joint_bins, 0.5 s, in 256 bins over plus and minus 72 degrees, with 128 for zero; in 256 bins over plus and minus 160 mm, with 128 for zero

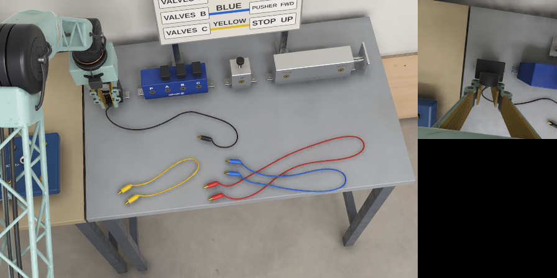R joints 9 46 100 0 35 -9, 823 -118 913, 0 0 -100, 0 -100 0, 25. Torso joints 161. Camera -59 -397 2426, 43 -1 -90, -11 -99 -4

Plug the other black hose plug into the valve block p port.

128 125 129 128 130 127 44 128
